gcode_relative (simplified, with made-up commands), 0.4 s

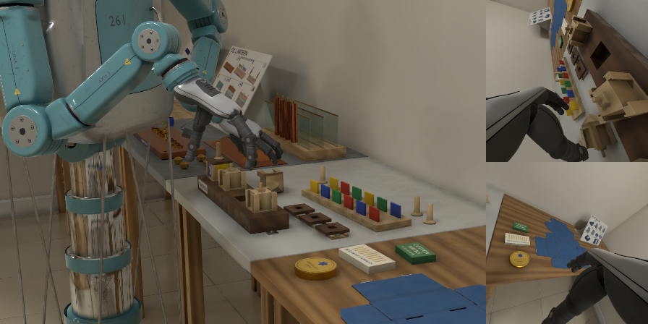R 428 -201 242, 0 0 -100, 100 0 0, 96, tips 15 -12 123, 21 106 124, 4 106 125. L 228 370 103, 16 61 -78, -97 25 -1, 75, tips 15 -2 124, 21 -92 125, 4 -92 125. Base. Camera 1069 -1372 553, -44 87 -23, 89 45 -3

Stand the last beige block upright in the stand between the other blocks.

T2 G91 G1 X8.1 Y41.6 Z-6.6 A-29.6 B5.2 C29.6 S75.3
